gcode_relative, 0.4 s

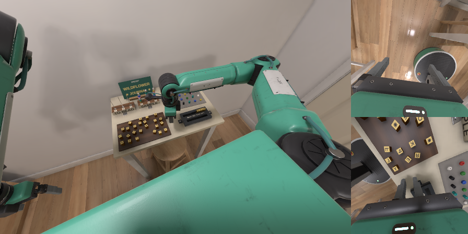R 453 -157 74, 0 -1 -100, 93 -36 0, 20. L 344 420 32, 0 0 -100, 0 -100 0, 110. Base. Head -24 53. Camera 122 -31 560, 54 -25 -80, -41 -91 0

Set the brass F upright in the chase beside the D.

T1 G91 G1 X-9.7 Y80.9 Z-6.5 A0.0 B-0.1 C-7.9 S19.8
T2 G91 G1 X-0.1 Y0.9 Z-0.4
